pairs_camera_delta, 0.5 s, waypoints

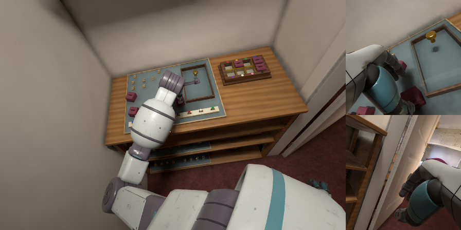R 629 342 828, 32 -5 95, 47 -86 -20, 30, tips 21 33 154, 30 83 155, 6 83 154. L 25 -110 924, 18 49 85, 28 81 -52, 66, tips 21 -15 153, 30 -101 155, 6 -101 155. Base. Camera 1604, -18 -52 -83

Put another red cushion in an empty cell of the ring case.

R: position x=+0 y=+0 z=+0 thumb thumb_x=+0 thumb_y=+0 thumb_z=+0 index index_x=+0 index_y=+0 index_z=+0 middle middle_x=+0 middle_y=+0 middle_z=+0 | L: position x=+5 y=+16 z=+25 rotation rx=+0.2 ry=-0.4 rz=+0.2 thumb thumb_x=+0 thumb_y=+0 thumb_z=+0 index index_x=+0 index_y=+0 index_z=+0 middle middle_x=+0 middle_y=+0 middle_z=+0 | base forward=+0 left=+0 turn_left=+0.0
